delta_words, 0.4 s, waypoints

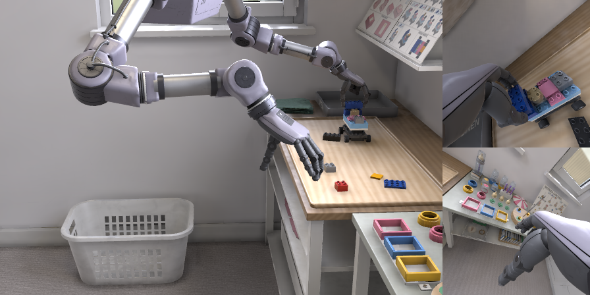R 145 477 1191, 0 100 0, 95 0 -30, 96, tips 15 -12 123, 26 105 124, 5 106 125, -16 106 122, -40 102 103. L 494 605 2165, 1 100 3, -100 1 -2, 57, tips 13 -11 124, 24 -83 125, 5 -83 125, -12 -43 55, -28 -40 51. Base. Camera 732, 0 34 94, 100 1 0

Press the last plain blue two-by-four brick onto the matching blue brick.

R right 0t500500500 L left 1 down 2 near 1 tipnear 1 close 15t505456487i499521497m500522494r500501501l500501501 B500501500
